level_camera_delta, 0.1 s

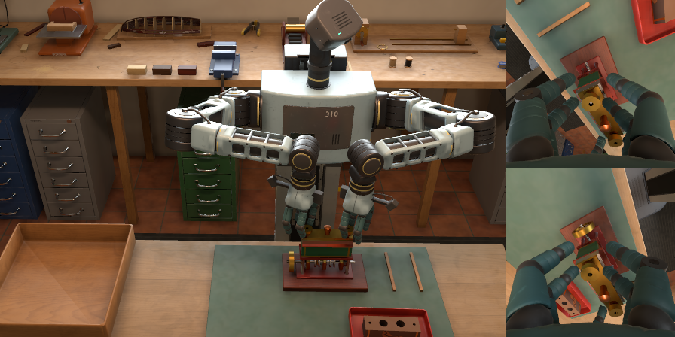R 117 988 1121, 0 100 0, 46 0 89, 38, tips 18 -28 131, 19 27 131, -19 25 131, -19 -24 131. L 255 988 1101, -1 100 0, -46 0 -89, 38, tips 19 28 132, 19 -27 131, -19 -24 131, -19 24 131. Base. Camera 2026, 0 59 81, 100 0 0

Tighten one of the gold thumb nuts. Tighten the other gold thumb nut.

R498500489500428500498t500501500i500499501m500499500r500500500 L502501510500428500497t500499500i500500500m500500500r500500500 B500500500
